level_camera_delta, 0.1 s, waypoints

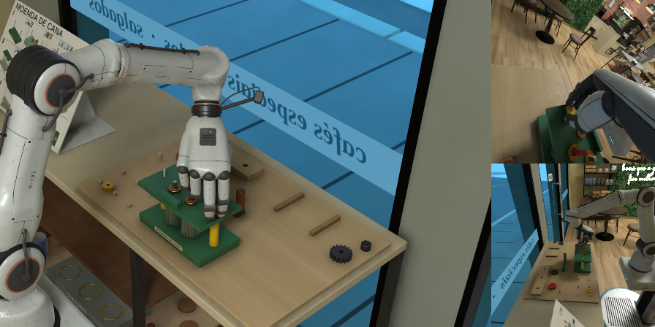R -16 1025 1322, 1 100 -1, 3 -1 -100, 19, tips 20 45 176, 34 85 178, 8 86 178, -14 60 80, -31 59 72. Base. Camera 1176, 3 57 82, 100 -5 0

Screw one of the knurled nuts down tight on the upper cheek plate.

R500501501501505500486t505529490i497484494m500485493r500500500l501500501 B500500500
